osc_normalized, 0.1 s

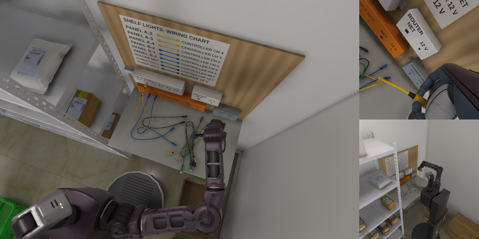R 521 -397 1132, -12 -19 -97, 99 6 -13, 2, tips 14 28 90, 15 48 91, 5 37 54, -9 35 48, -18 35 44. Base. Camera 250 -314 1977, 31 10 -94, 31 -95 1

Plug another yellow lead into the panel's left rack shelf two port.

[0.051, 0.027, 0.096, -0.058, -0.019, 0.176, 1.00, 0.000, 0.000, 0.000, 0.000, 0.000, 0.000, 0.000, 0.000, 0.000, 0.000, 0.000, 0.000, 0.000, 0.000, 0.000, 0.000, 0.000, 0.000]
